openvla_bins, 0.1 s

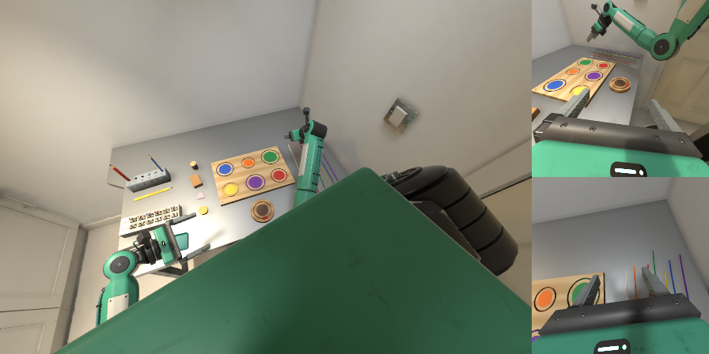R 144 -217 907, -26 -16 95, 93 -31 20, 78. L -225 182 598, 78 -27 56, 52 77 -36, 110. Base. Camera 1576, 0 -55 -84

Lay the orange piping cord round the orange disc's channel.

131 130 134 128 130 131 88 128 128 128 128 128 128 255 128 128 128
